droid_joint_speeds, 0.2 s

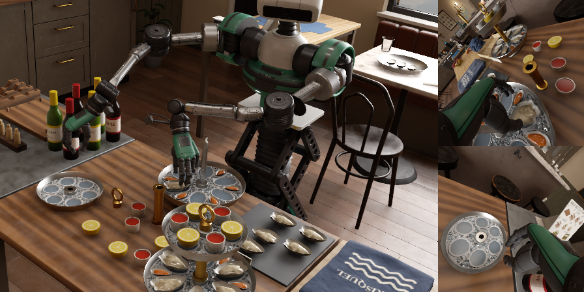R joints 91 44 -107 63 -117 52 -116, 659 -371 137, -1 0 -100, 87 -50 -1, 16, tips 15 31 124, 24 62 125, 7 62 125, -10 40 66, -21 39 60. L joints 75 -4 -88 61 43 -106 123, 525 -31 122, 0 0 -100, -49 -87 0, 61, tips 15 -9 125, 24 -85 126, 7 -86 125, -10 -40 66, -21 -39 59. Torso joints 322. Base. Camera 1738 945 1061, -73 -50 -46, -60 79 9

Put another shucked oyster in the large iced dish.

[-0.01, 0.00, 0.00, -0.01, 0.00, -0.01, -0.01, 0.83, 0.000, 0.000, 0.000, 0.000, 0.000, 0.000, 0.000, 0.000, 0.000, 0.000, 0.000, 0.000, 0.000, 0.000, 0.000, 0.20, 0.63, -0.03, 0.61, 0.18, -0.02, -0.11, 0.34, 0.000, 0.000, 0.000, 0.000, 0.000, 0.000, 0.000, 0.000, 0.000, 0.000, 0.000, 0.000, 0.000, 0.000, 0.000, 0.002, 0.000, 0.000, 0.00]
